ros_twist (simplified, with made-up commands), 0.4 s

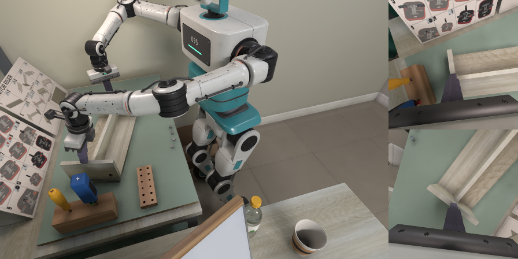R 459 -292 902, 1 0 -100, 100 5 1, 0. L 646 44 904, 24 -12 -96, -46 -89 0, 0. Base. Camera 512 703 1534, -33 -65 -69, -88 48 -4

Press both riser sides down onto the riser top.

right_twist: {linear: {x: 0.000, y: 0.000, z: 0.120}, angular: {x: 0.00, y: 0.00, z: 0.00}}
right_gripper: {position: 0.000}
left_twist: {linear: {x: -0.001, y: 0.001, z: 0.127}, angular: {x: 0.00, y: -0.02, z: 0.00}}
left_gripper: {position: 0.000}
cmd_vel: {linear: {x: 0.001, y: 0.000}, angular: {z: 0.002}}
